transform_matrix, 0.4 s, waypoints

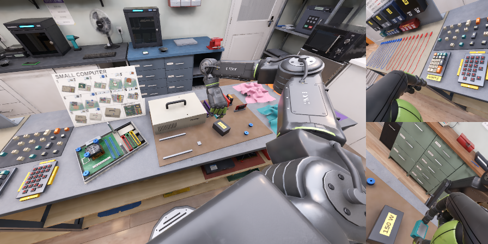R 398 -395 143, 0 0 -100, -100 9 0, 12, tips 20 29 124, 20 67 126, 6 45 63, -10 43 56, -22 42 51. L 349 469 219, 0 0 -100, -82 -57 0, 96, tips 15 12 123, 21 -106 124, 4 -106 125, -13 -107 122, -28 -104 102. Base. Head -28 48. Camera 91 -42 572, 59 -31 -74, -47 -88 0
right matrix: -0.086 -0.996 0.002 0.398 -0.996 0.086 0.002 -0.395 -0.002 -0.001 -1.000 0.143; gripper: 0.012; thumb: 0.020 0.029 0.124; index: 0.020 0.067 0.126; middle: 0.006 0.045 0.063; ring: -0.010 0.043 0.056; little: -0.022 0.042 0.051
left matrix: 0.568 -0.823 -0.005 0.349 -0.823 -0.568 -0.001 0.469 -0.002 0.005 -1.000 0.219; gripper: 0.096; thumb: 0.015 0.012 0.123; index: 0.021 -0.106 0.124; middle: 0.004 -0.106 0.125; ring: -0.013 -0.107 0.122; little: -0.028 -0.104 0.102
base: 0.000 0.000 0.000
head: -0.490 0.837

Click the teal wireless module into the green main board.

right matrix: -0.086 -0.996 0.000 0.398 -0.996 0.086 -0.004 -0.392 0.004 -0.001 -1.000 0.144; gripper: 0.000; thumb: 0.022 0.060 0.112; index: 0.020 0.038 0.113; middle: 0.006 0.044 0.063; ring: -0.010 0.044 0.056; little: -0.021 0.041 0.052
left matrix: 0.567 -0.824 -0.005 0.349 -0.824 -0.567 -0.005 0.472 0.001 0.007 -1.000 0.218
base: 0.016 0.083 0.091
